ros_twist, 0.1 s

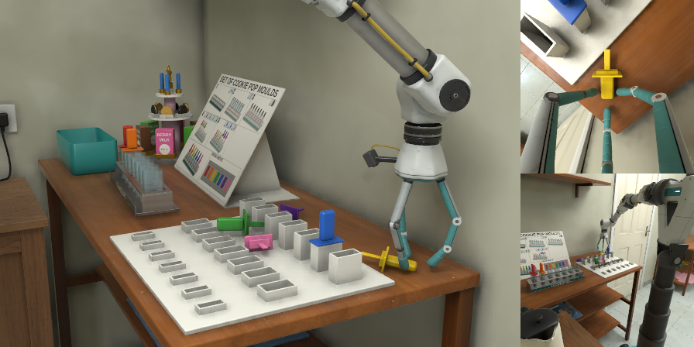R 155 -862 22, 0 0 -100, 74 -68 0, 42, tips 0 -27 200, 24 14 199, -24 14 199. Base. Camera -843 -681 419, 97 8 -25, 8 -100 0

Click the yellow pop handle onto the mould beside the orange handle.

twist: {linear: {x: 0.000, y: 0.000, z: 0.000}, angular: {x: 0.00, y: 0.00, z: 0.00}}
gripper: {position: 0.042}
thumb: {thumb_x: 0.000, thumb_y: 0.000, thumb_z: 0.000}
index: {index_x: 0.000, index_y: 0.000, index_z: 0.000}
middle: {middle_x: 0.000, middle_y: 0.000, middle_z: 0.000}
cmd_vel: {linear: {x: 0.000, y: 0.000}, angular: {z: 0.00}}
